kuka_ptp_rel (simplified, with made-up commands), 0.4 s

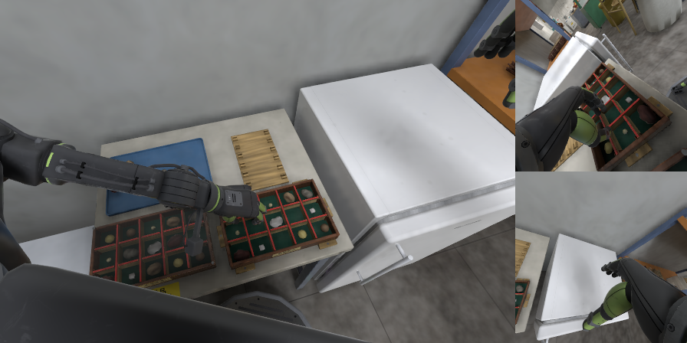R joints 95 58 -59 112 -105 98 -131, 471 -260 443, 0 0 -100, 100 0 0, 96, tips 15 -12 123, 21 106 124, 4 106 125, -13 107 122, -28 104 102. L joints 68 54 -110 126 33 -33 23, 327 95 74, 12 -1 -99, -33 94 -5, 30, tips 15 -24 124, 23 -70 125, 6 -69 125, -10 -42 62, -21 -39 57. Torso joints 462. Base. Head 12 56. Camera 92 14 659, 54 11 -83, 20 -98 0

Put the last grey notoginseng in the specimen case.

L: PTP_REL {A1 0.12, A2 -0.01, A3 0.04, A4 0.12, A5 0.15, A6 -0.12, A7 -0.01}
L: GRIP(36.5)
L: SET_thumb({thumb_x 0.2, thumb_y 9.6, thumb_z 1.5})
L: SET_index({index_x -1.0, index_y -11.1, index_z 1.5})
L: SET_middle({middle_x 0.0, middle_y 10.4, middle_z -7.6})
L: SET_ring({ring_x 0.1, ring_y 0.0, ring_z 3.0})
L: SET_little({little_x -0.3, little_y 0.1, little_z 1.6})
